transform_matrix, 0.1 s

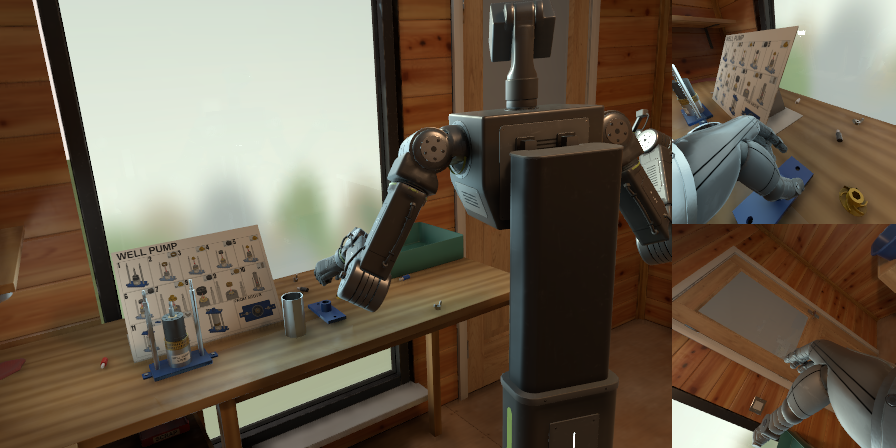R 400 -433 461, 75 65 12, 66 -74 -16, 81, tips 13 -10 103, 18 89 104, 3 90 105, -11 90 102, -24 88 86. L 443 384 111, 60 -10 -79, -16 -99 0, 24, tips 13 -14 104, 13 -65 105, 5 -37 62, -8 -34 55, -18 -33 50. Base. Camera -973 601 656, 95 -17 -26, -20 -98 -8
right matrix: 0.012 0.658 0.753 0.400 -0.198 -0.736 0.647 -0.433 0.980 -0.157 0.122 0.461; gripper: 0.081; thumb: 0.013 -0.010 0.103; index: 0.018 0.089 0.104; middle: 0.003 0.090 0.105; ring: -0.011 0.090 0.102; little: -0.024 0.088 0.086
left matrix: 0.779 -0.165 0.605 0.443 -0.130 -0.986 -0.101 0.384 0.613 0.001 -0.790 0.111; gripper: 0.024; thumb: 0.013 -0.014 0.104; index: 0.013 -0.065 0.105; middle: 0.005 -0.037 0.062; ring: -0.008 -0.034 0.055; little: -0.018 -0.033 0.050
base: 0.000 0.000 0.000

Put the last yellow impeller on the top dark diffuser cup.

right matrix: 0.011 0.659 0.752 0.400 -0.198 -0.736 0.648 -0.434 0.980 -0.156 0.123 0.461
left matrix: 0.761 -0.224 0.609 0.482 -0.172 -0.974 -0.144 0.346 0.626 0.004 -0.780 0.075; ring: -0.008 -0.034 0.056
